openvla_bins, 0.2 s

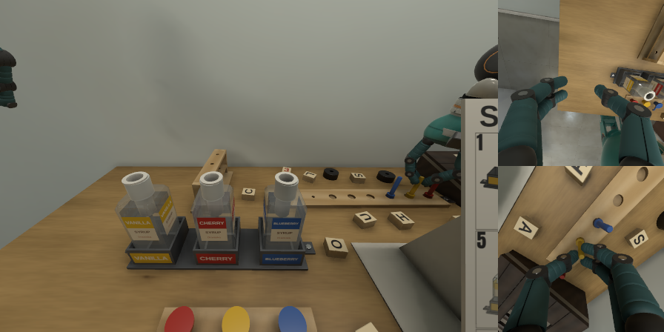R 410 29 394, -6 84 54, -71 -42 57, 1, tips 0 -11 145, 12 8 147, -12 6 146. L -367 -95 224, 0 87 49, 100 -4 7, 40, tips 0 29 145, 12 -28 147, -12 -28 146. Base. Head 0 30. Camera 287, 0 -87 -50

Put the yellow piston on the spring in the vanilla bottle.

127 119 123 128 128 128 0 128 130 127 128 126 128 128 126 128 128 128 128 128 128 128 82 128 128 128 128 128 128 128 128 128 128 128 128 128 128
